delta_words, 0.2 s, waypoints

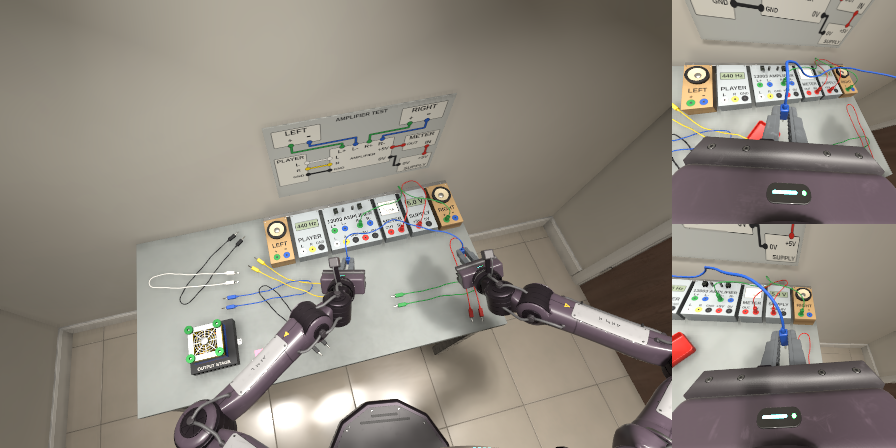R 372 1015 420, -14 59 80, 95 -15 28, 11. L 38 999 384, 15 61 78, 98 -17 -6, 11. Base. Camera 2067, 0 89 45, 100 0 0

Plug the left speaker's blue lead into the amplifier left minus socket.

R right 9 up 27 away 12 tipaway 6 cw 1 tipleft 10 close 11 L left 4 up 16 away 14 tipaway 5 cw 2 tipleft 8 close 11 B500500500
